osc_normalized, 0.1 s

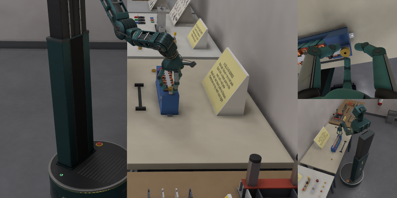R 558 -112 140, 0 0 -100, -20 -98 0, 42, tips 0 -29 152, 25 15 153, -25 15 153. Base. Camera 1209 -1569 856, -42 80 -44, 88 48 3

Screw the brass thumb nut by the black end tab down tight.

[-0.014, 0.013, -0.006, 0.000, 0.000, 0.036, 0.43, 0.000, 0.000, 0.000, 0.000, 0.000, 0.000, 0.000, 0.000, 0.000, 0.000, 0.000, 0.000]
